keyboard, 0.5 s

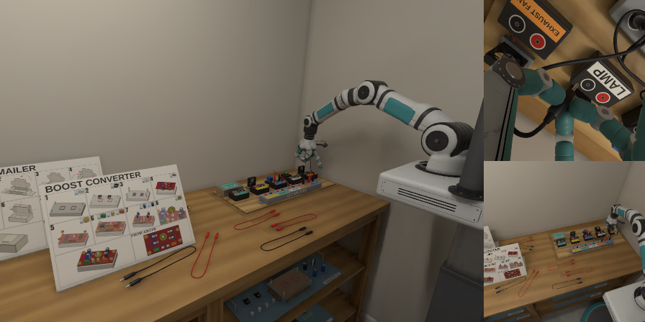R 402 433 1533, 0 98 17, -91 7 -41, 10, tips 0 -13 132, 101 -33 138, 7 10 131, -8 11 133, -102 -33 138. Base. Camera 570, 1 28 96, 100 -4 0

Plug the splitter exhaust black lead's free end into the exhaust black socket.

> d44 f52 w77 i1 q3 j3 x3
